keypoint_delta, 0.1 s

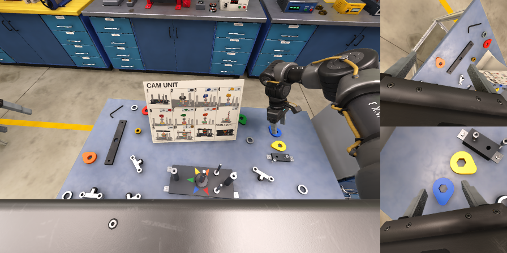R 442 618 394, 34 87 -36, -73 0 -69, 74. L -617 422 296, 26 92 29, 85 -37 38, 110. Base. Head 0 57. Camera 1523, 0 84 54, 100 0 0

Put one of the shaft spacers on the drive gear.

R500500500 L508538506517502469493492542 B500500500 E500500
